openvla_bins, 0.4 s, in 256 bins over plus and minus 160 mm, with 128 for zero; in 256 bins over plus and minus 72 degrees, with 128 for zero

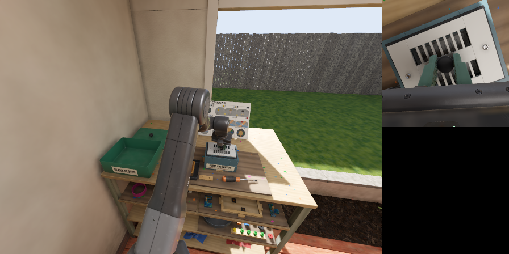R 194 124 923, 16 63 76, 90 22 -37, 25. Camera 1577, 0 -86 -52

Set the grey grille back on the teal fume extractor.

128 131 131 128 128 128 0
